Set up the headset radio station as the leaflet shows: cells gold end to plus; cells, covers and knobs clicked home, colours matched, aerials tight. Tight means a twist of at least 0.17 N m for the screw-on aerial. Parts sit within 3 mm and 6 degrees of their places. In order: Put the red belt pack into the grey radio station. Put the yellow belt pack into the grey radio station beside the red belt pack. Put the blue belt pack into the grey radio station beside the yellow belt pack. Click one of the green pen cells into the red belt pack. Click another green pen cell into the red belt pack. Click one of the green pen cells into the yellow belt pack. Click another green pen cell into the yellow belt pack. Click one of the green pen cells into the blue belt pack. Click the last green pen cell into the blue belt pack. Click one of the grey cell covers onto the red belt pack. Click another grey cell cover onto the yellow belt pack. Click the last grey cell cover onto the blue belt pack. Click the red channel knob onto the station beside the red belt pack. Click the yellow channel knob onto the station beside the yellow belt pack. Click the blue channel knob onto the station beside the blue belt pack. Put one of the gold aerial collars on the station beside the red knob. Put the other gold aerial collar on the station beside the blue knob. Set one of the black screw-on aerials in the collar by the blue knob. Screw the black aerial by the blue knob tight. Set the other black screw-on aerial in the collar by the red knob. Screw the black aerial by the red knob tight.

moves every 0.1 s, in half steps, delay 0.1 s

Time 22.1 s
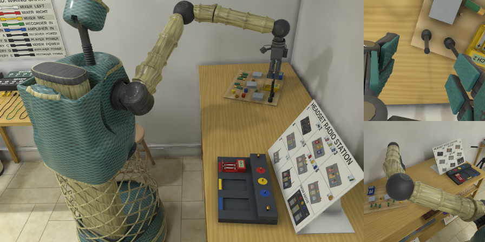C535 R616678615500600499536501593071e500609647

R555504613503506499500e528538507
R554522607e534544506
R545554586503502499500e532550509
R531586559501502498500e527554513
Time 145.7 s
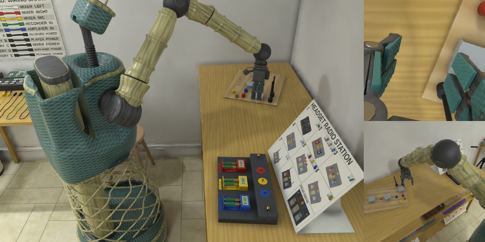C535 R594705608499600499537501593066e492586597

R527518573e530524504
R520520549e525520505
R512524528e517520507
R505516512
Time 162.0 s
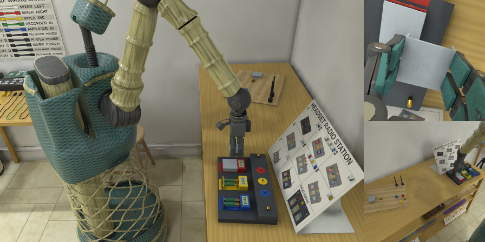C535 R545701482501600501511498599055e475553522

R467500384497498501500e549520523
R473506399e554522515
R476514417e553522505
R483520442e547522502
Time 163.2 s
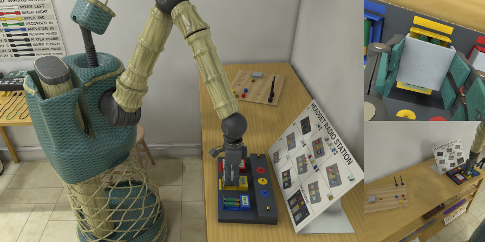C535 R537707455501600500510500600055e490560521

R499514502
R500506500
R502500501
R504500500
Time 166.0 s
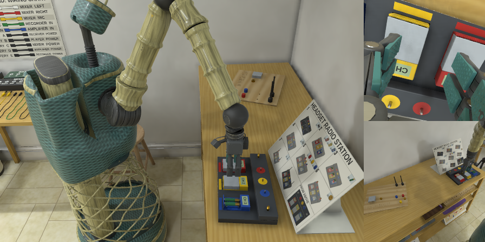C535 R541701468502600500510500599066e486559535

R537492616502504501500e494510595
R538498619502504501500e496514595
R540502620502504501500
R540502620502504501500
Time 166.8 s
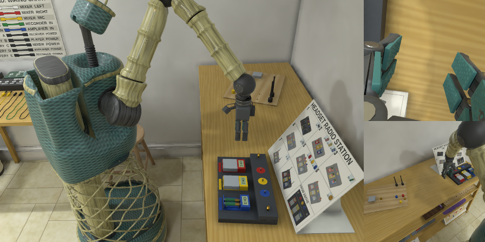C535 R558701519501600499517501599066e482567576

R540504620503504499500e486530573
R541502618503504499500e485530565
R540502620502504501500e486514536
R540502620500504500500e490496501
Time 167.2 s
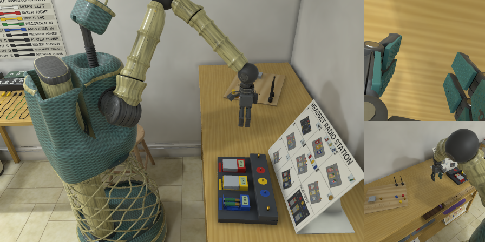C535 R566701546500600499520501598066e478573590

R541502618501506498500e497490489
R542502619e505494487
R541502621503504499500e511498488
R541502621503506499500e517504491
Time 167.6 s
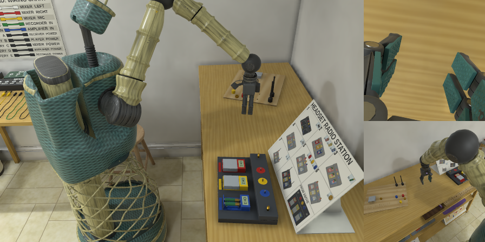C535 R574702571500600499524501597066e478573589

R541500621e522508494
R540500620503504499500e522516506
R541502621503504499500e525522512
R541502621501506498500e530526515
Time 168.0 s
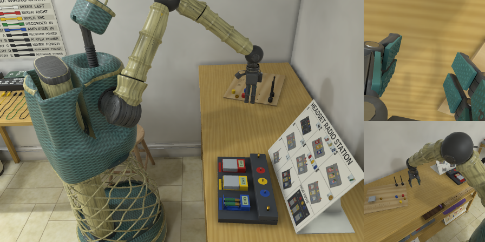C535 R582703598500600499527501596066e483577592

R542502619e537526508
R541502621503504499500e536534518
R541502618503506499500e531544530
R541502621e538546522
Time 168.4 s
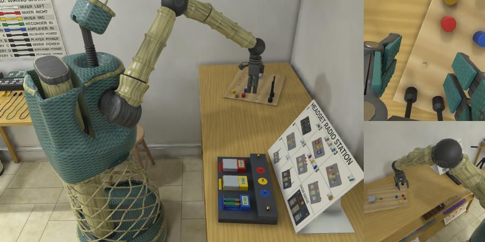C535 R591703623500600499531501595066e490585597

R541502621501504498500e539550525
R542500619503506499500e535560539
R541502621503506499500e536570542
R540504620e549570523
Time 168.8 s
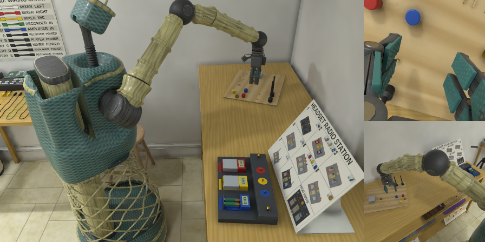C535 R599704650499600499535501594066e498598605

R541504618501504498500e553578521
R544504613503504499500e549594531
R540510611e543606534
R533514595502502497500e544602528
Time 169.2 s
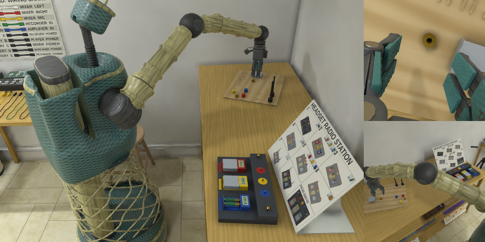C535 R607705674499600499537501593066e509619612

R528518576e542598519
R519524550e530578512
R513526530503500499500e521556508
R508516514
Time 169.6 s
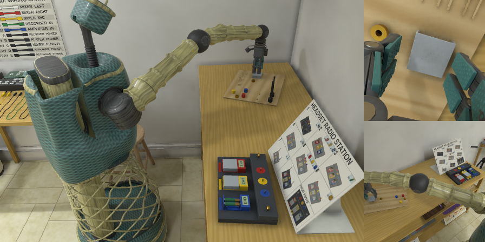C535 R611710687500600499537501593066e515636615

hold
hold
hold
R499516502
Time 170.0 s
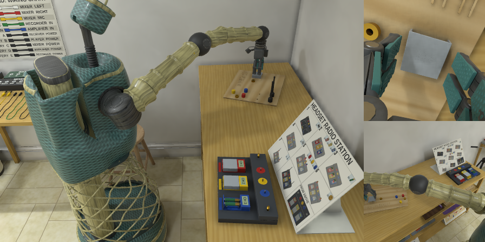C535 R611711687500600500537500593066e516638615

R497532501
R497534501
R500520500
hold
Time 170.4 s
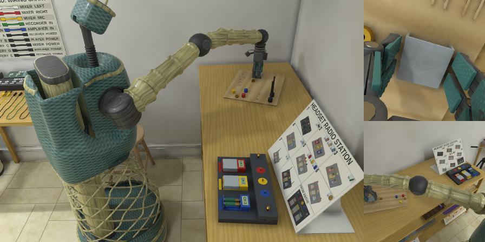C535 R611717687500600500537500593066e516639616

R500502500
R498500499500500500481
hold
hold
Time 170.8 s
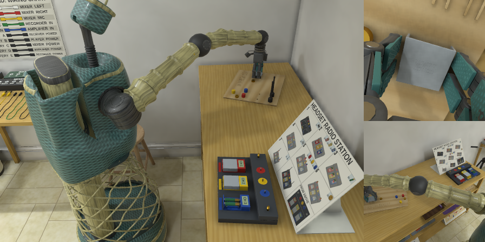C535 R611717687500600500537500593055e516639615

hold
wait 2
R500484500
R499470497
R494458483
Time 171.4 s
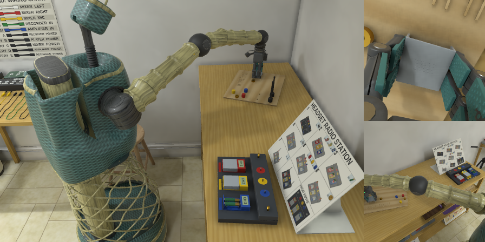C535 R611715687500600500537500593055e516638615

R487454463
R478458434
R471468410
R467478393499498502500
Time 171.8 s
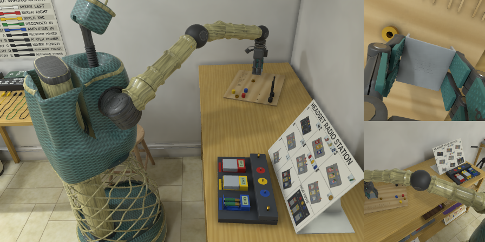C535 R608707677500600500537499593055e509617611

R465486385497496501500
R464494382497496501500
R462496381499496502500
R463496380499496502500e468426452
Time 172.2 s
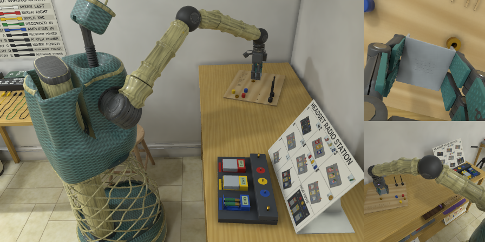C535 R600704652501600500535499594055e501596600

R463496380497496501500
R464496382497496501500
R464496382499496502500
R465498381499496502500
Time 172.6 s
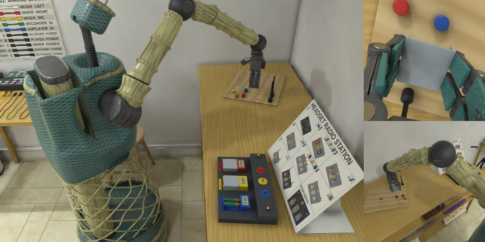C535 R592704626501600500532499595055e495582588

R465498381497496501500
R462496381497496501500
R464494382499496502500
R464496382499496502500
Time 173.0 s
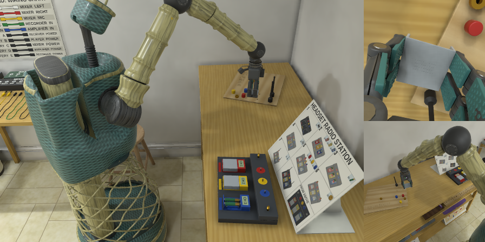C535 R585703601501600500529499596055e491571574

R465498381497496501500
R465498381498496499500
R464496382498496499500
R464496382499496502500
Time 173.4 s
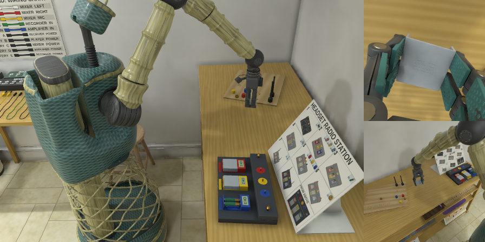C535 R577703575501600501526499597055e488564558

R464496382499496502500
R466496383497496501500
R466496383497496501500
R465496381498496499500
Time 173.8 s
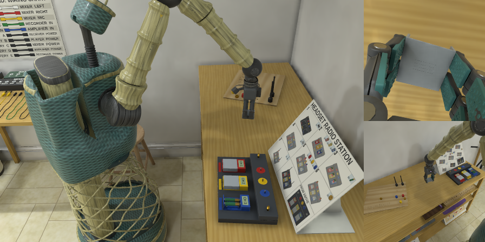C535 R569702549501600501522499597055e484558541

R465496381498496499500
R464496382497496501500
R466496383497496501500
R467496382497496501500
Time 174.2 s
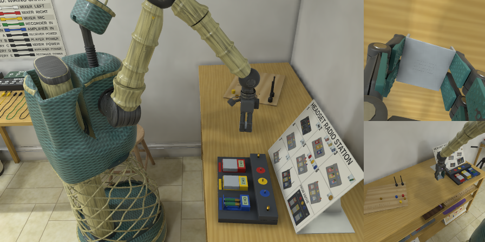C535 R562702524501600501519499598055e479555524

R466496379497496501500e481494466
R463496380497496501500e492496507
R465496385497496501500e501498531
R467496382497496501500e513504533
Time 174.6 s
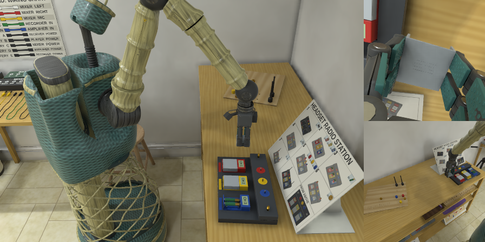C535 R554702498501600501516499599055e476554519

R466496379497496501500e521508531
R466496379497496501500e532512528
R465494381498496499500e542516524
R466494379498496499500e553522521
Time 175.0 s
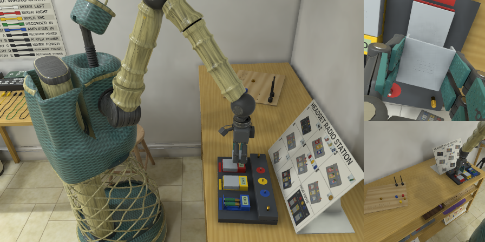C535 R546701472501600501513499599055e481556523

R466496379497496501500e557528510
R468498383e553528491
R471502391497498501500e543524469
R473508406e536520461
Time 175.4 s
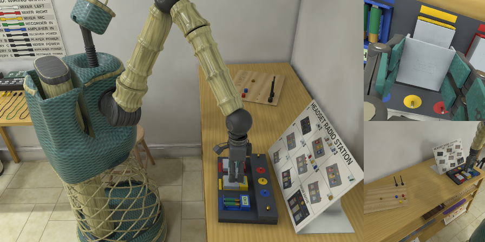C535 R539701447501600501510499599055e491561519

R476514422e539524469
R485518445e532522477
R493520468e520516477
R497514485e510506487
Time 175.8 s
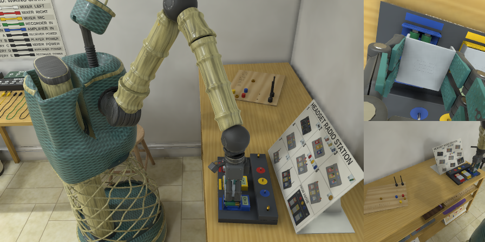C535 R535705433501600501510499600055e497565512

R499504495498500499500
hold
hold
hold
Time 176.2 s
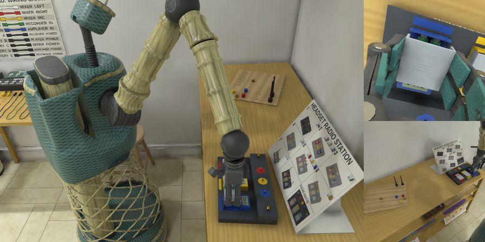C535 R535706431501600500510500600055e498566512

R497510501
R497518501
R498516499
R500506500
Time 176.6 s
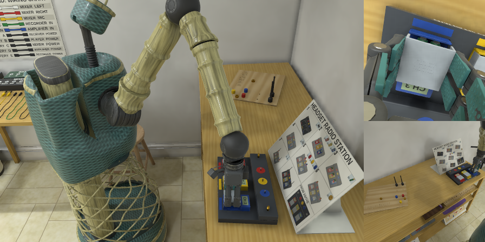C535 R534709431501600500510500600055e498566510

R503500502
R503498502
R502502501
R500506500
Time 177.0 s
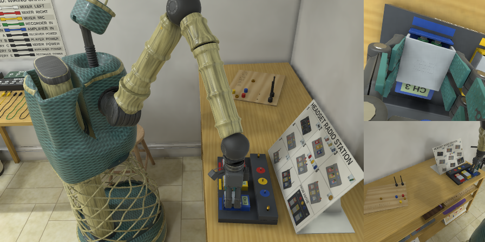C535 R535709431501600500510500600055e499567509

R500512500
R499516502
R497522501
R497522501
